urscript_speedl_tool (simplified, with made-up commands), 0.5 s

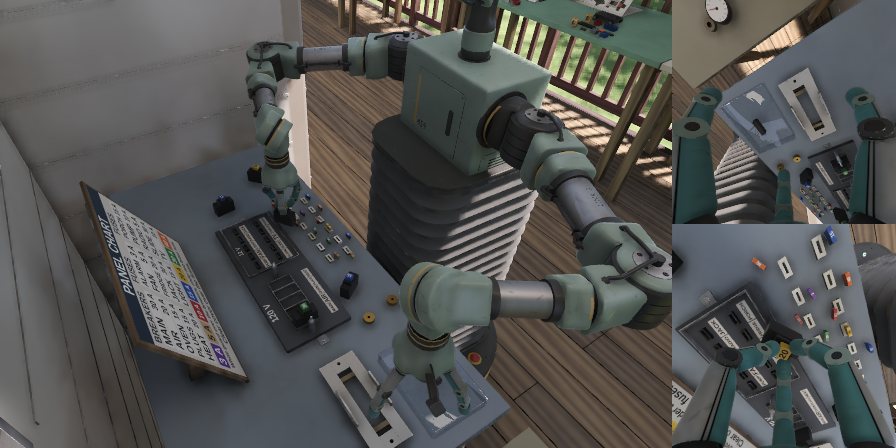R -145 800 907, 1 100 5, 90 2 -44, 15, tips 0 -14 146, 14 8 146, -14 8 147. L 126 703 353, 0 100 0, -85 0 -52, 142, tips 0 82 147, 71 -41 147, -71 -41 147. Base. Camera 901, 0 69 72, 100 1 0

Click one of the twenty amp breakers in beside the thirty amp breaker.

right: speedl(in_tool([-0.229, 0.137, -0.016, 0.09, 0.03, -0.93]), a=5)
right: rq_move(254)
right: set_thumb([0.000, 0.000, 0.000])
right: set_index([0.000, 0.000, 0.000])
right: set_middle([0.000, 0.000, 0.000])
left: speedl(in_tool([0.000, 0.000, 0.000, 0.00, 0.00, 0.00]), a=5)
left: rq_move(0)
left: set_thumb([0.000, 0.000, 0.000])
left: set_index([0.000, 0.000, 0.000])
left: set_middle([0.000, 0.000, 0.000])
set_base([0.000, 0.000, 0.000])
